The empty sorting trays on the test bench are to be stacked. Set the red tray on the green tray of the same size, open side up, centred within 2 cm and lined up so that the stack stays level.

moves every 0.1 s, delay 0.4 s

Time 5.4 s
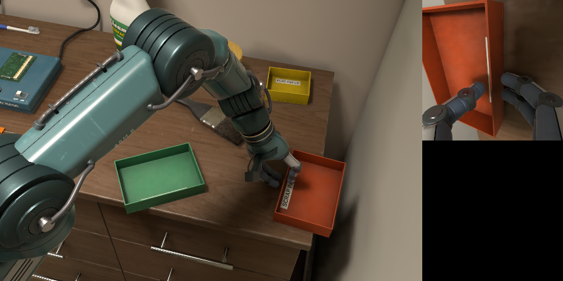C552 R537695382543589486415545528014t500487622i510514623m490514623e488599364

R499501499t500504500i500495500m500495500
Rt500501500i500499500m500499500
Rt500502499i500499499m500499499
hold
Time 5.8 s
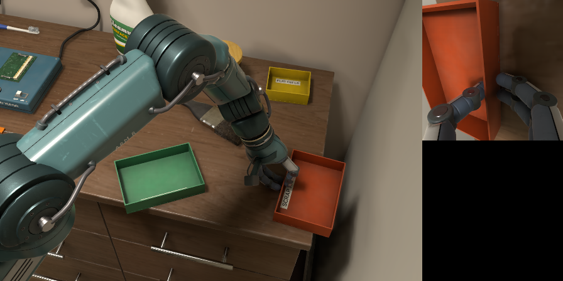C552 R537697382543589486415545528004t500491622i510509623m490509623e488601364

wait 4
R499495499
R499489499
R499480500
R498473500
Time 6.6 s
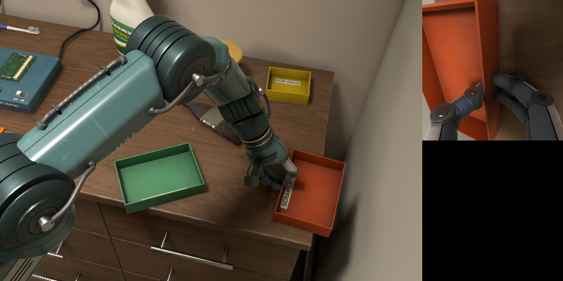C552 R537697382543589486415545528002t500492622i510508623m490508623e488601364

R493472500
R488477500
R488485501
R491493501
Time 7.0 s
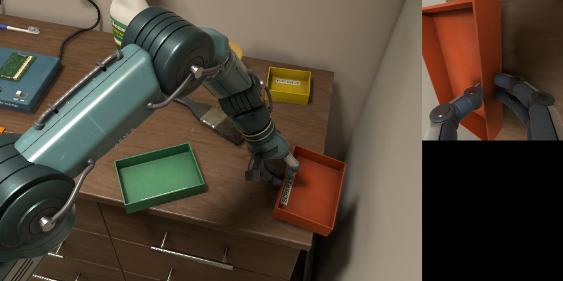C552 R537690382543589486415545528003t500491623i510508623m490508623e487595363

R495498501
R497499500
hold
hold
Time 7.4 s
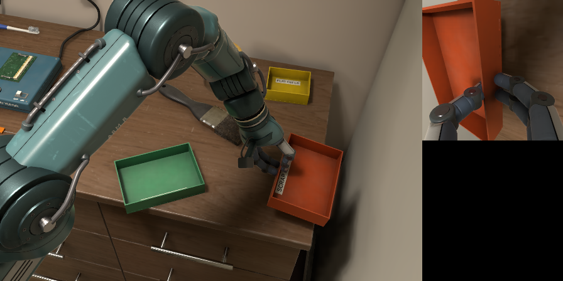C552 R533683383543589486415545528003t500491623i510508623m490508623e484588363

R494497500499501499500
R487495502499502499500
R476492506500507498500
R466490510500513498500
R456489512498518497500
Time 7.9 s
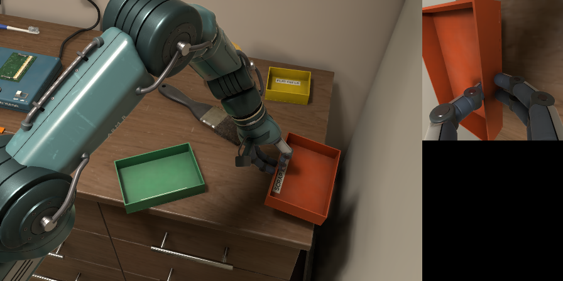C552 R533683383543589486415545528004t500491623i510508623m490508623e484588363

R450490514498522497500
R448493515498525497500
R448495515497525497500e474507525
R448498514497525497500
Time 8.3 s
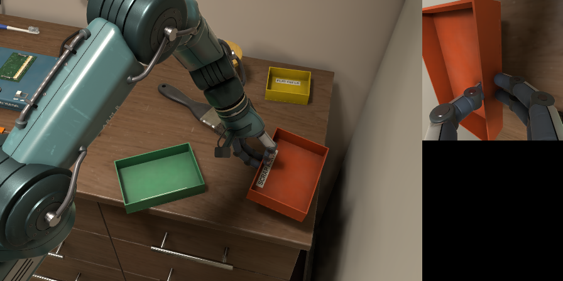C552 R524680385543588481420547537004t500491623i510508623m490508623e479585366

R449502513497525498500
R450506513497524498500
R454510513497522498500
R463513510497517499500
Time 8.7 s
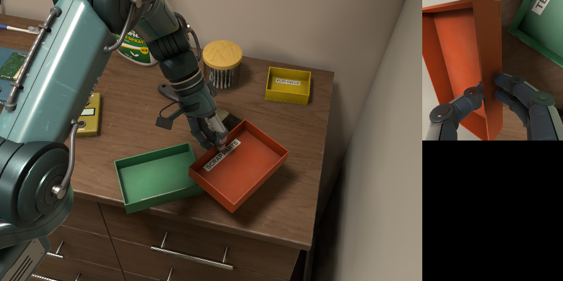C552 R499677392536585462443553563004t500491623i510508623m490508623e464586379

R472515507498511500500
R483513503
R492509500500502500500
R498504499
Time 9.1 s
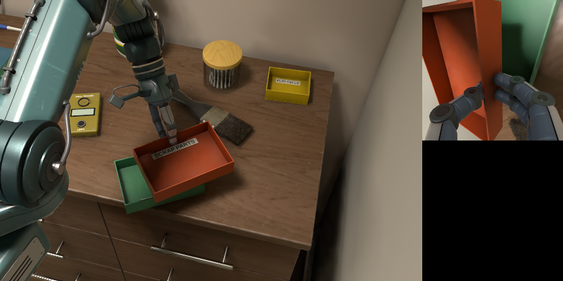C552 R480680397525582449466557575004t500491623i510508623m490508623e457590388

hold
hold
hold
hold
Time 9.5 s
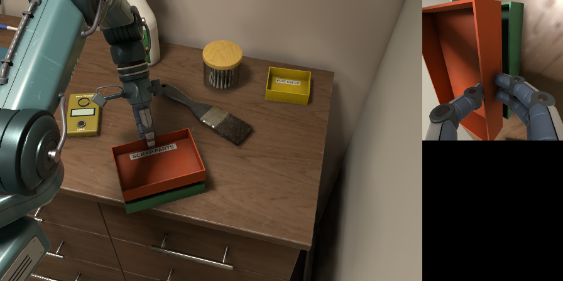C552 R471685399519581445474558577004t500491623i510508623m490508623e453596392

R501500498
hold
R501499498
hold
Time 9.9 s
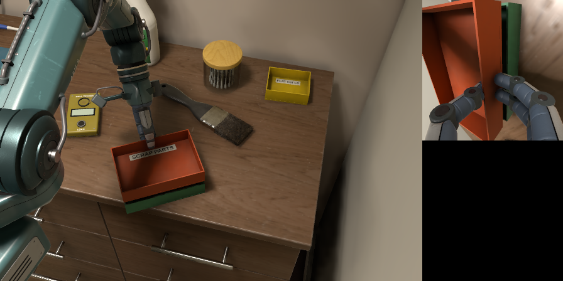C552 R471686399519581445475558577004t500491623i510509623m490508623e453596392

hold
hold
R500502500501500501500
R499504500
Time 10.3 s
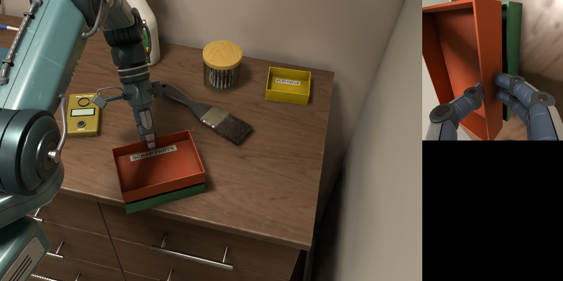C552 R471686399519581445474558577004t500491623i510509623m490508623e453596392

R499504499501500500500
R499504499
R500503499
R500502499
hold
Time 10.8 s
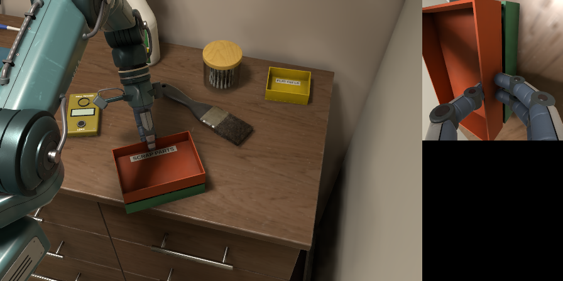C552 R471688399519582446474557578004t500491623i510509623m490508623e453597392

hold
hold
R500500498t500502499i500499500m500499500
Rt500500499i500499500m500499500
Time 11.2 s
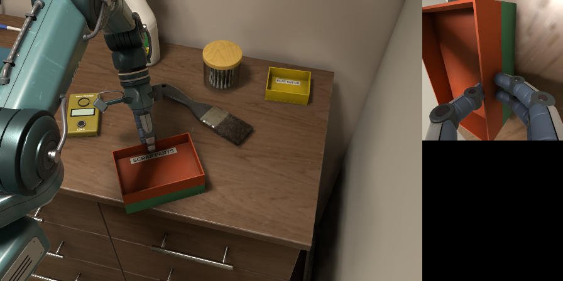C552 R471689399519582446474557578004t500491623i510508623m490508623e453598393

Rt500498500i500502500m500502500
Rt500497500i500503500m500503500
Rt500496500i500505500m500505500
Rt500497500
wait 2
R500497499t500492499i500508500m500508500
R500493499t500488499i500513500m500513500
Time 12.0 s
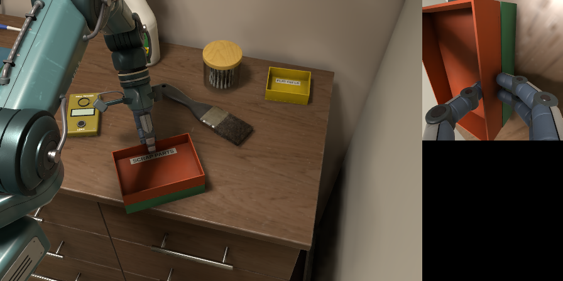C552 R471689399519582446474557578011t500487623i510511623m490511623e453598393

R500487499t500489500i500511500
R500479499t500494500m500507500
R500471498
R501466498
R501467498500500501500
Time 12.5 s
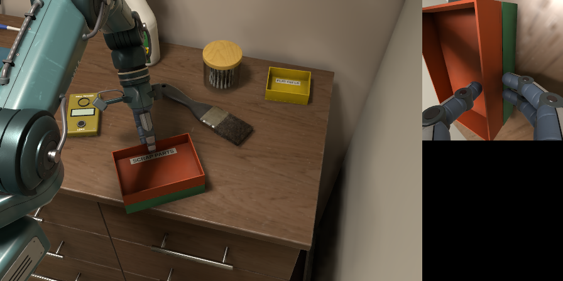C552 R471687399519582446474557578030t500477622i510521623m490521623e453596392

R500473499
R500480499500500500500
R500487499
R500493499
